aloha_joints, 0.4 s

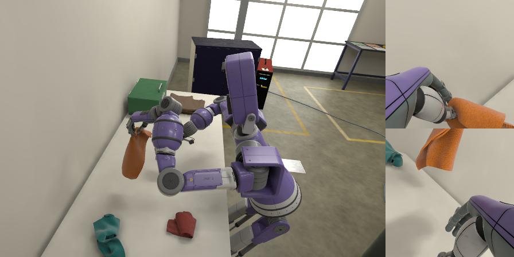R joints 65 75 -63 131 24 -42 57, 463 -206 88, 24 9 -97, 91 33 26, 37, tips 15 21 124, 21 73 125, 4 73 125, -12 73 121. L joints 110 17 -51 107 41 -105 54, 553 -3 378, 25 -4 -97, -95 16 -26, 2, tips 15 -46 124, 21 -65 124, 4 -62 126, -13 -57 122. Torso joints 419. Base. Camera 318 872 991, -1 -84 -54, -99 -5 9
[1.922, 0.297, -0.887, 1.862, 0.717, -1.835, 0.939, 0.02, 0.015, -0.046, 0.124, 0.021, -0.065, 0.124, 0.004, -0.062, 0.126, -0.013, -0.057, 0.122, 1.140, 1.316, -1.094, 2.292, 0.415, -0.738, 0.991, 0.39, 0.015, 0.021, 0.124, 0.021, 0.073, 0.125, 0.004, 0.073, 0.125, -0.012, 0.073, 0.121, 0.419, 0.000, 0.000, 0.000]

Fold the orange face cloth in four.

[1.956, 0.296, -0.870, 1.839, 0.747, -1.840, 0.919, 0.00, 0.020, -0.081, 0.104, 0.020, -0.046, 0.118, 0.004, -0.047, 0.120, -0.013, -0.057, 0.122, 1.142, 1.317, -1.093, 2.293, 0.418, -0.739, 0.990, 0.39, 0.015, 0.021, 0.125, 0.021, 0.073, 0.125, 0.005, 0.073, 0.124, -0.012, 0.073, 0.121, 0.418, 0.000, 0.000, 0.000]
